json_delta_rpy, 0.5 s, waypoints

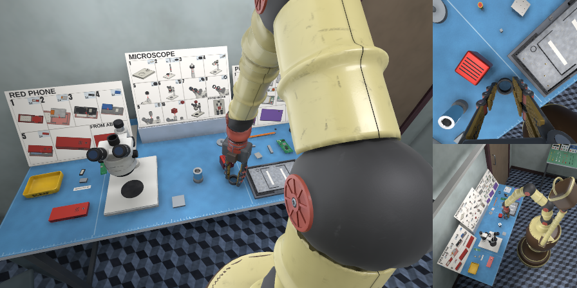R 494 5 27, -1 0 -100, -56 -83 1, 39. Base. Camera -13 137 695, 72 -9 -69, -11 -99 1

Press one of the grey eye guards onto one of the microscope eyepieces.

{"arm": {"position": {"x": -2.6, "y": 8.7, "z": 24.5}, "rotation": {"roll": -0.4, "pitch": -1.3, "yaw": 1.0}, "grip": 0.23}}
